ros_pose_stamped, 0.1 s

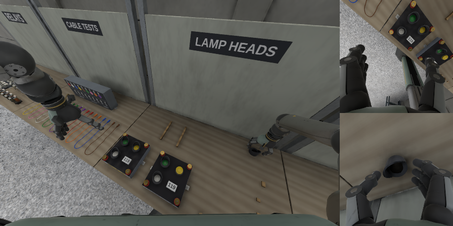R 489 -613 53, -1 1 -100, 74 67 0, 69, tips 0 -44 145, 23 43 147, 0 43 147, -23 43 147. L 425 380 391, -1 0 -100, 17 -98 0, 126, tips 0 76 145, 23 -74 147, 0 -74 147, -23 -74 147. Base. Camera 135 -1 801, 69 -1 -73, -1 -100 0
right_pose: {position: {x: 0.4895, y: -0.6131, z: 0.0531}, orientation: {x: -0.404, y: -0.915, z: 0.000, w: 0.006}}
right_gripper: {position: 0.0691}
right_thumb: {thumb_x: 0.0000, thumb_y: -0.0443, thumb_z: 0.1448}
right_index: {index_x: 0.0230, index_y: 0.0430, index_z: 0.1470}
right_middle: {middle_x: 0.0000, middle_y: 0.0425, middle_z: 0.1468}
right_ring: {ring_x: -0.0230, ring_y: 0.0426, ring_z: 0.1468}
left_pose: {position: {x: 0.4251, y: 0.3797, z: 0.3906}, orientation: {x: 0.996, y: 0.088, z: -0.003, w: 0.001}}
left_gripper: {position: 0.1261}
left_thumb: {thumb_x: 0.0000, thumb_y: 0.0757, thumb_z: 0.1449}
left_index: {index_x: 0.0230, index_y: -0.0740, index_z: 0.1466}
left_middle: {middle_x: 0.0000, middle_y: -0.0740, middle_z: 0.1466}
left_ring: {ring_x: -0.0230, ring_y: -0.0740, ring_z: 0.1466}
base: {forward: 0.0000, left: 0.0000, turn_left: 0.000}

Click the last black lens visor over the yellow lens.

right_pose: {position: {x: 0.4898, y: -0.6129, z: 0.0323}, orientation: {x: -0.404, y: -0.915, z: -0.001, w: 0.005}}
right_gripper: {position: 0.0642}
right_thumb: {thumb_x: 0.0000, thumb_y: -0.0383, thumb_z: 0.1443}
right_index: {index_x: 0.0230, index_y: 0.0400, index_z: 0.1465}
right_middle: {middle_x: 0.0000, middle_y: 0.0396, middle_z: 0.1463}
right_ring: {ring_x: -0.0230, ring_y: 0.0397, ring_z: 0.1463}
left_pose: {position: {x: 0.4250, y: 0.3794, z: 0.3907}, orientation: {x: 0.996, y: 0.087, z: -0.003, w: 0.002}}
